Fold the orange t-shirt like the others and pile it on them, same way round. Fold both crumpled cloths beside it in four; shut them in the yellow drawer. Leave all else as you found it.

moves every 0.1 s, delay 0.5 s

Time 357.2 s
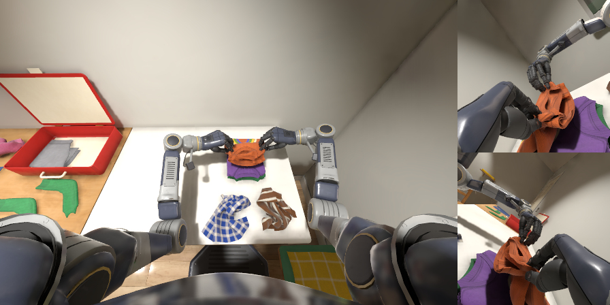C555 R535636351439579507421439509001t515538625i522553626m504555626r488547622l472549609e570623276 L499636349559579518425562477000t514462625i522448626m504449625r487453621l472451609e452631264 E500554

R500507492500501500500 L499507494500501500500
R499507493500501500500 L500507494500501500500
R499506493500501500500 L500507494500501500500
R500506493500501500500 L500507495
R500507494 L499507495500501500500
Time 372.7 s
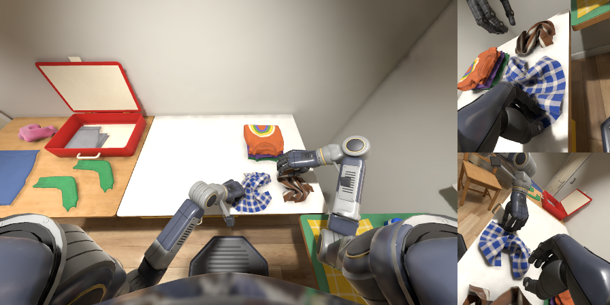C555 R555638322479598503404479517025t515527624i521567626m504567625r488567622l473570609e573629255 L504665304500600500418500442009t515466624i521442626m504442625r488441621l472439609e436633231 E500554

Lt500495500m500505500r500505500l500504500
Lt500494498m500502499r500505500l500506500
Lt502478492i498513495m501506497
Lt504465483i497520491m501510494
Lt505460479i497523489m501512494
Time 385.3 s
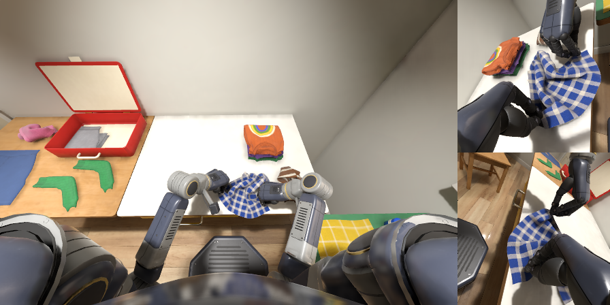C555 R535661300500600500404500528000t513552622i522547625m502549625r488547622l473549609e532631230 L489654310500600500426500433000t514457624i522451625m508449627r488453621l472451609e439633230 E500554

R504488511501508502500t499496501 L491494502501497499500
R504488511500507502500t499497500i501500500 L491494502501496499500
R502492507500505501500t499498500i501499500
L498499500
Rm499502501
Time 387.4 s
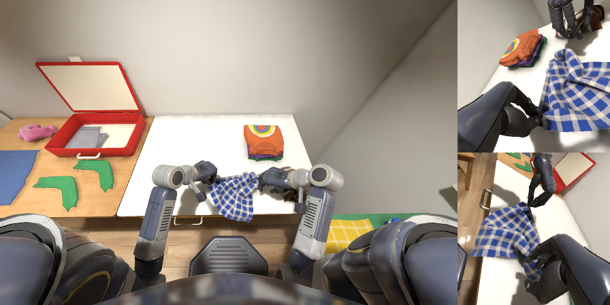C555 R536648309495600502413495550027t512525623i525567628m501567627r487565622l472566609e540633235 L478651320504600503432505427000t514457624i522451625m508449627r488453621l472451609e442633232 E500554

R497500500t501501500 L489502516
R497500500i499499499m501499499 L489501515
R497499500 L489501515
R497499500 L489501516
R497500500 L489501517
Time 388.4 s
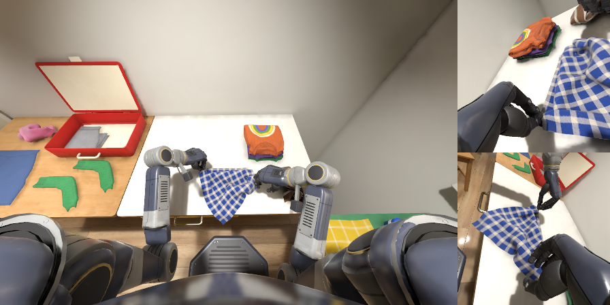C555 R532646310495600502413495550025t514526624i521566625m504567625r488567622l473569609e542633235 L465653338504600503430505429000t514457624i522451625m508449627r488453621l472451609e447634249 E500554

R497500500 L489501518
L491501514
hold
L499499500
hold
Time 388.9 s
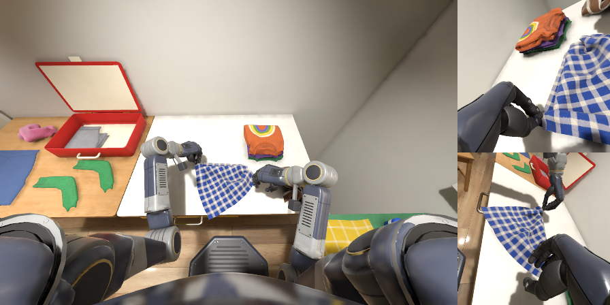C555 R531646310495600502413495550025t514526624i521566625m504567625r488567622l473569609e543633235 L459654348504600503430505429000t514457624i522451625m508449627r488453621l472451609e448633259 E500554

hold
hold
R499500501 L496502505500502501500
R499500503 L491504511499504501500
R500500504 L488505513499504501500
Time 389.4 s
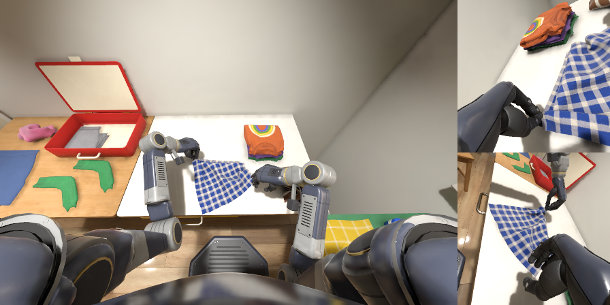C555 R530646310495600502413495550025t514526624i521566625m504567625r488567622l473569609e543633235 L456655353504600504430505429000t514457624i522451625m508449627r488453621l472451609e448631265 E500554

R501499504 L488505513500503501500
R500499504 L489505512500504501500
R500499504 L489504512500504501500
R500500504 L489504512499504501500
R500500504 L489505512499503501500
R500500504 L489505513500503501500
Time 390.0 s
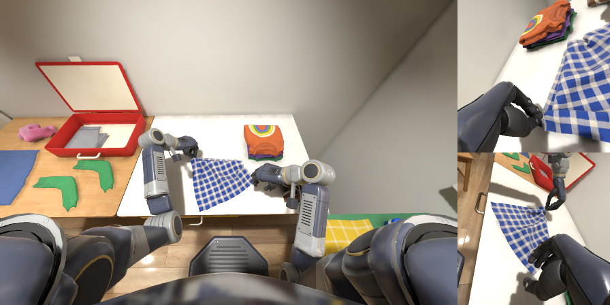C555 R530646312495600502413495550025t514526624i521566625m504567625r488567622l473569609e545634236 L453656357503600502427504432000t514457624i522451625m508449627r488453621l472451609e448629270 E500554

R500499503 L489505513500504501500
R500499503 L489505512500504501500
R500500503 L489504511500503501500
R500500502 L493502506500502501500
L498500502
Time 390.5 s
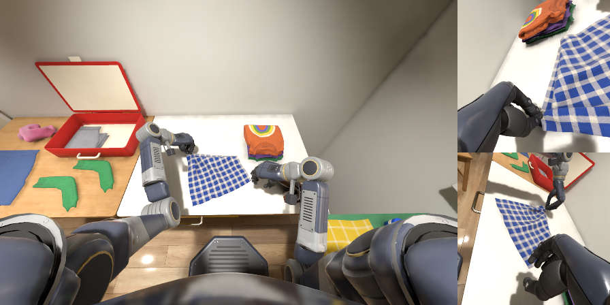C555 R530646314495600502413495550025t514526624i521566625m504567625r488567622l473569609e549634238 L447660364502600501422502437000t514456624i522452625m508449627r488453621l472451609e445625279 E500554

hold
hold
hold
hold
L501499499
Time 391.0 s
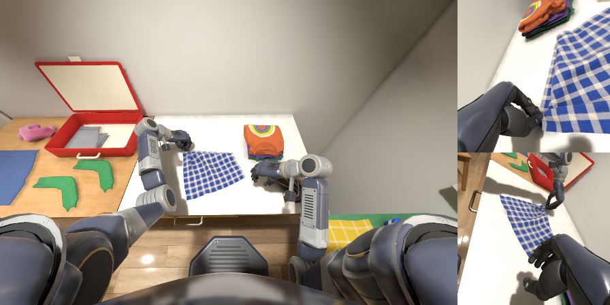C555 R530646316495600502413495550025t514526624i521566625m504567625r488567622l473569609e552634240 L441662370500600500418500442000t514456623i522452625m508448627r488453621l472451609e442621286 E500554

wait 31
Lt506466481m497514493l500499500
L499499500t504477488i497512494m496508495r499495501l499495501
R500499500 L499498500t502500498i499496499m498495497r499486501l499488501
L499497500t503516501i500485500m501489498r500483500l500481501
R499500501 L499497500t505519502i503483500m502487499r501488500l500485500
R499500501 L499497500t506520503i501483500m501489500r501491499l501492499
R499500501 L500497499t502508501i500493500m500495500l501496499
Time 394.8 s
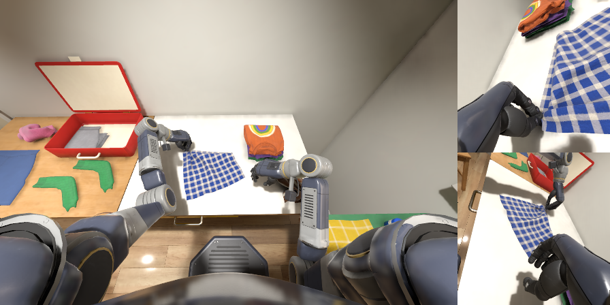C555 R530646317495600502413495550025t514526624i521566625m504567625r488567622l473569609e552634240 L441662370500600500418500442000t513456623i522451625m507448627r488453621l472451609e442621286 E500554

R499500501 L500495499t500501500i500499500
R499500501500499500500 L500491497500499500500
R499500501 L499486496500497500500
R498500502500499500500 L499482493500496500500e505501498
R497500503500498500500 L499479490500496500500
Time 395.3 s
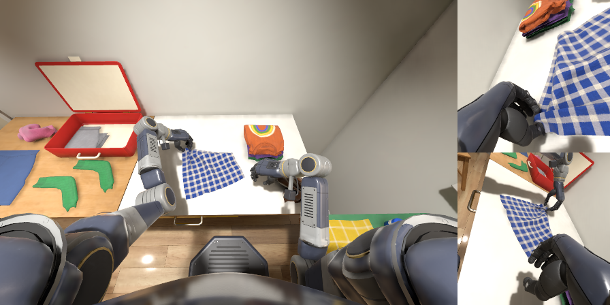C555 R530646317495600502413495550025t514526624i521566625m504567625r488567622l473569609e553634240 L441661371500600500418500442023t515472624i521434625m504434626r488436622l472432610e441620287 E500554

R497500503 L498482488500496500500
R496501504501499500500e511499505 L498487487500496500500
R495501505501498500500e512499506 L500493483500494499500
R494501505500498500500 L503497478500493499500
R492502506500498500500 L506499471501492499500
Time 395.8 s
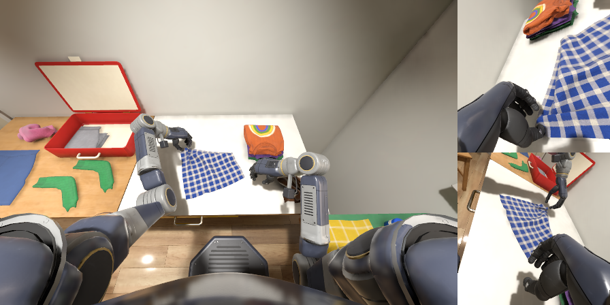C555 R529646319495600502413495549025t514526624i521566625m504567625r488567622l473569609e555634242 L440656369500600500420500439025t515473624i521433625m504433625r488433621l473430609e443621286 E500554

R491503507 L509500465501492499500
R489503508501498501500 L511501460501492499500
R488503508 L513501457501491499500
R488504509500498500500 L514501455501491499500
R488504509500498500500 L515501455500492499500
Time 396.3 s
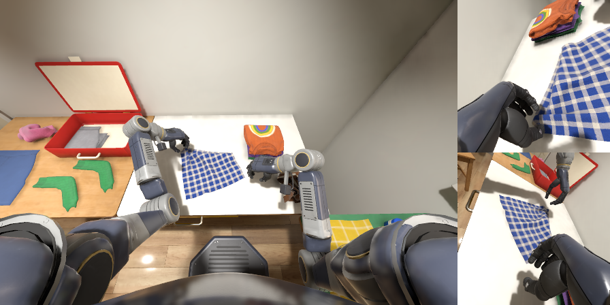C555 R526647321495600502411495545025t514526624i521566625m504567625r488567622l473569609e560633245 L440650361501600501427501432025t515473624i521433625m504433625r488433621l473430609e445625279 E500554

R488505509 L514501457500492499500
R488505508501498501500 L513501461501492499500
R489505507 L510501467501492499500
R491506506500498500500 L508502473501493499500
R492507506500498500500 L506504478500495499500
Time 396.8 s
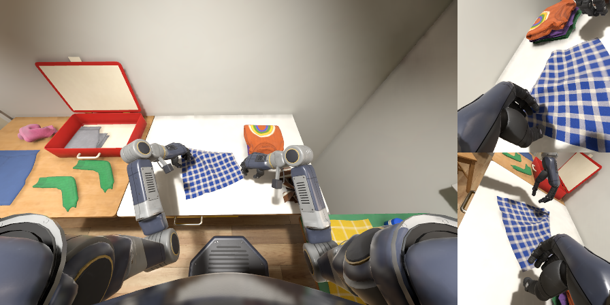C555 R520649327495600502409495542025t514526624i521566625m504567625r488567622l473569609e565632251 L446650339502600504439504421025t515473624i521433625m504433625r488433621l473430609e447634253 E500554

R492507505 L505506482500497500500
R493508504500499500500 L503509486
R494509504500498500500 L503511487500499500500
R494509504501498500500 L502513489
R495509503 L501513492500499500500
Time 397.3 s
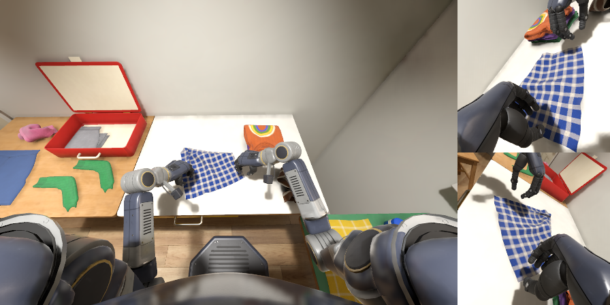C555 R514652331495600502408494539025t514526624i521566625m504567625r488567622l473569609e568631257 L453651320503600506452506412025t515473624i521433625m504433625r488433621l473430609e444632226 E500554

R497506501 L501509496
L500503498500499500500
hold
hold
R501504498500499500500 L499504501
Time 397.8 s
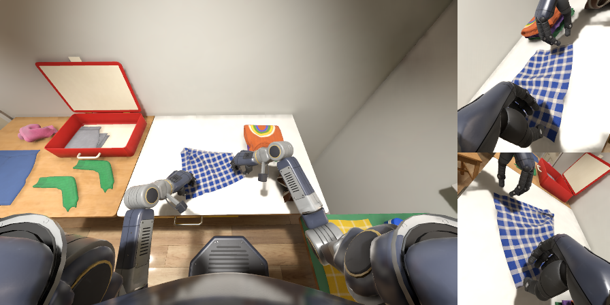C555 R510657334495600502407494536025t514526624i521566625m504567625r488567622l473569609e569630260 L455656312502600506455506411025t515473624i521433625m504433625r488433621l473430609e441628214 E500554

R501508498 L498508502499500500500
R501509498499500499500 L497509502
R501508499 L498509501499500501500
R501508499500500499500 L499508500
R501507499 L500507500
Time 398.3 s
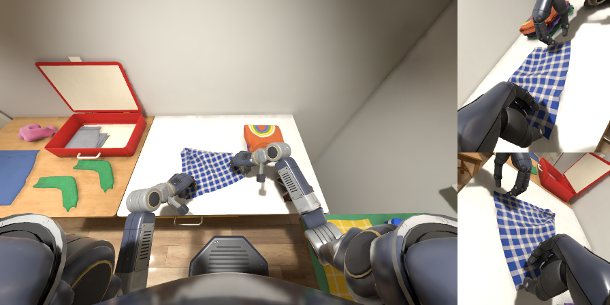C555 R509659335495600502407494536025t514526624i521566625m504567625r488567622l473569609e568630260 L455659311502600505457506410025t515473624i521433625m504433625r488433621l473430609e441627211 E500554

R500506499 L500506499
R500505499 L501505499
R500503499
L500503499
Rt501500501
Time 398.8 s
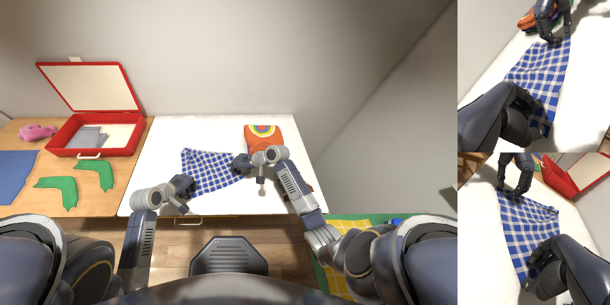C555 R510663334496600501407496535025t514526624i521566625m504567625r488567622l473569609e568630259 L454663312502600504457504410025t515473624i521433625m504433625r488433621l473430609e441627213 E500554

hold
Rt501502501i500497500m500496500r500495500l500496500 Lt501496500i500503500m500504500r500503500l500504500
Rt501504500m500495500l500495500 Li500504500m500505500r500504500l500505500
Rt501505500i500496500r500494500l500495500 Lt501496500i500504500m500505500l500505500
Rt501506500i500496500m500495500r500494500l500495500 Lt501496500i500504500m500505500r500504500l500505500
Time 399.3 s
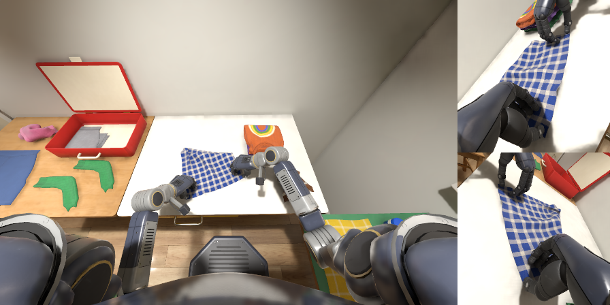C555 R510665335496600501407496535025t514527624i521566625m504567625r488567622l473569609e567631259 L454665313502600504457504410025t514473624i521433625m504433625r488433621l473430609e441627213 E500554

Rt500505500i500496500m500495500r500494500l500494500 Li500504500m500505500r500504500l500505500
Rt500505500i500496500m500495500r500494500l500495500 Lt500497500i500504500m500505500r500504500l500505500
Rt500505500i500496500m500495500r500494500l500494500 Lt500496500i500505500m500505500r500504500l500505500
Rt500505500i500496500m500495500r500494500l500494500 Li500505500m500505500r500504500l500505500
Rt500506500i500496500m500495500r500494500l500494500 Lt500496500i500505500m500505500r500504500l500505500
Rt500506500i500496500m500495500r500494499l500494500 Lt500496500i500505500m500505500r500504500l500505500
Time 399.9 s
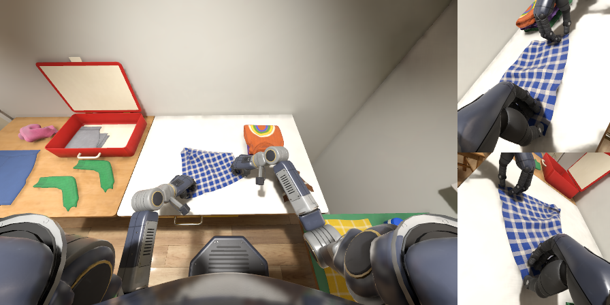C555 R510665335496600501407496535016t515530625i521562625m504561625r488561622l473564609e567631259 L454665313501600504457504410017t515470624i521437625m504439625r488437621l473436609e441627213 E500554

Rt500506500i500496500m500495500l500494500 Lt500496500i500505500m500506500r500504500l500505500
Rt500507500i500496500m500495500 Lt500496500i500505500m500506500r500504500l500505500
Rt500506500i500495500m500496500 Lt500495500i500505499r500504500l500504500
R499503499t500506499i500495499 Lt500495500i500505498r500504500
Ri500494498 Lt500495500r500504500
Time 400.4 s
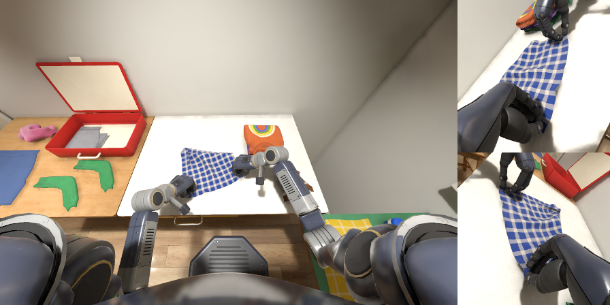C555 R510665335496600501407496535003t515537625i521556625m504553625r488551622l473554610e567631259 L454665313501600504457504410006t515466624i521444625m504446626r488443621l472444609e441627213 E500554

Rt502519494i499492497m500495498 Lt500494500r500504500
Rt504533486i498486494m501492495 Lt500493500i499503500
Rt506542477i497480490m501489493 Lt500493499
Lt501490496m501503498
Rt505536479 Lt503474489i498513494m501506496
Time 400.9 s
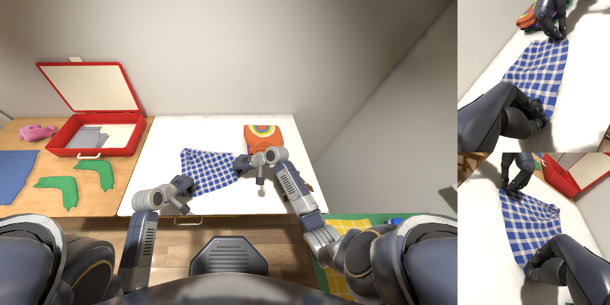C555 R510665335496600502407496535000t514542626i522552626m504548626r488547621l473549610e567631259 L454665313502600504457505410000t515461625i522451625m504453626r488449621l472450609e441627213 E500554

Lt505462481i497521490m501510494
Lt506461479i497522489m501510494
hold
L500502499
hold
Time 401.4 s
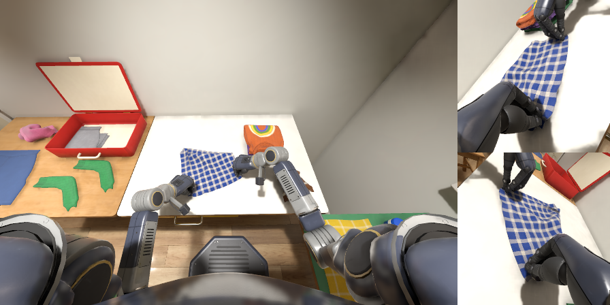C555 R510665335496600502407496535000t515550623i523552626m505547625r488547621l473549610e567631259 L454665313502600504457504410000t514458626i522449626m504453626r488453622l472451609e441627213 E500554

hold
hold
hold
hold
hold
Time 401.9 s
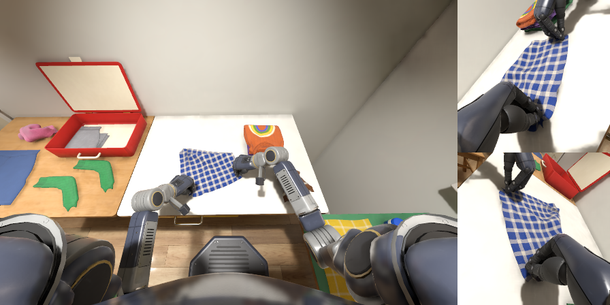C555 R510665335496600501407495535000t514550623i522552626m504547625r488547621l473549610e567631259 L454665313502600504457505410000t514452624i522449626m504453625r488453621l472451609e441627213 E500554

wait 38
R500500500 L500500499
R500498500 L500498499
R500496500 L500496500
R500493500 L500493500
R500491500 L500491500
R500491500 L499491501
R500490501501502502500e504499501 L499491502502501499500
R501489501502503503500t501493501i499498499m500504500r500504500l500504500 L499489504503502498500
R501488501502504504500t500492500i500499500m499504501 L498487505504502498500t501505501i499501499m500496500r500496500l500496500
R501486502501504504500 L496486507504501498500
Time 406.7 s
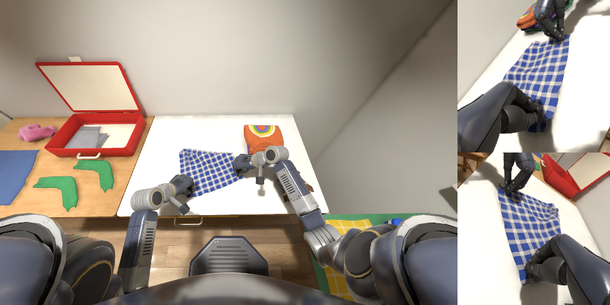C555 R510664335496600501407496535000t514550623i522553626m504547625r488547621l473549610e568630259 L454664313502600504457504410000t514451624i522449626m504453625r488453621l472451609e441628213 E500554

R501484503501504504500t500498498i500495499m499502501 L496485509504501498500
R501485503502503503500t499499499i500496499 L496485509503501498500t502485493i498512495m500503498l500499500
R500490501501502502500t500501499m499502501 L497490505502501499500t502482492i498514495m500504498
Lt501488494i498510496m500502499
Lt500498498i499506498m500499500
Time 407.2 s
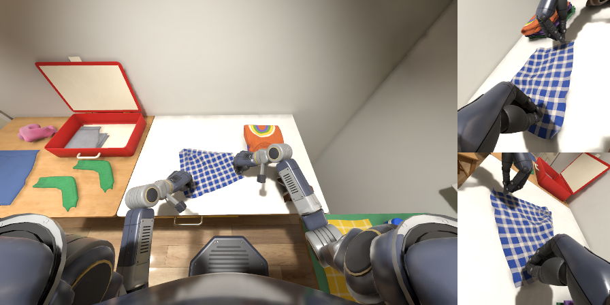C555 R510658335492600503408491539000t515548624i522554627m504548624r488550621l473551610e568630259 L453658315504600508455509411000t514452624i522448626m504453625r488452621l472450609e442628215 E500554

Lt500503500i499503499m499498501
Lt500501500i500503499
R500501499t500499500i500501500m500502500r499501501l499502500 L501501499t500502500i500501500m499497502r499498500l500499500
R498502499500499499500t500489501i501509501m499510501r499510501l499506500 L504502497499499501500t500511501i501492501m499490502r499491501l499492501
R497503498500498498500t500478502i500518502m499522503r500518501l498519501 L505503495498498501500t500523501i501479502m499478502r500483501l499483501
